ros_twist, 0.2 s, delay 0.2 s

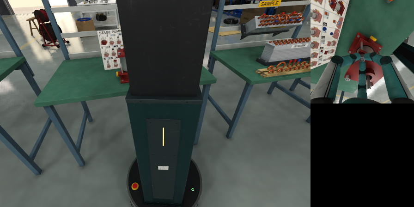R 537 228 990, -3 1 -100, -97 -26 3, 13, tips 0 -15 152, 12 7 152, -14 8 152. Base. Camera -544 -9 1328, 78 7 -62, 7 -100 -3

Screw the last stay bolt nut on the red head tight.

twist: {linear: {x: -0.004, y: -0.002, z: 0.000}, angular: {x: 0.00, y: 0.02, z: -1.22}}
gripper: {position: 0.000}
thumb: {thumb_x: 0.000, thumb_y: 0.000, thumb_z: 0.000}
index: {index_x: 0.000, index_y: 0.000, index_z: 0.000}
middle: {middle_x: 0.000, middle_y: 0.000, middle_z: 0.000}
cmd_vel: {linear: {x: 0.000, y: 0.000}, angular: {z: 0.00}}
